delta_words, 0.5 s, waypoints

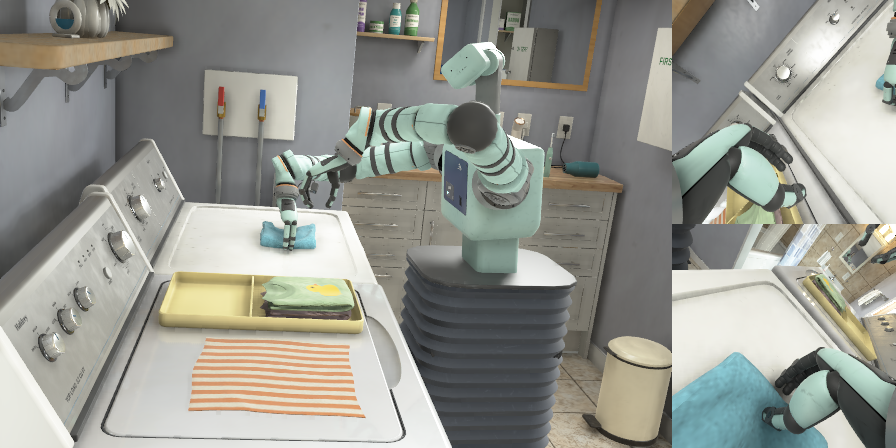R -80 533 1770, -1 100 9, 9 9 -99, 26, tips 13 20 104, 17 59 106, 3 59 105. L -8 363 1534, 0 100 0, 100 0 9, 26, tips 13 -20 104, 18 -58 105, 3 -59 105. Base. Camera 529, 2 26 97, 100 -8 0

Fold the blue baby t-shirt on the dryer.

R down 1 away 4 tipaway 0 close 14t500507500i500491500m500494500 L right 0 cw 1 open 1t500500501i500500500m500500500 B500500500
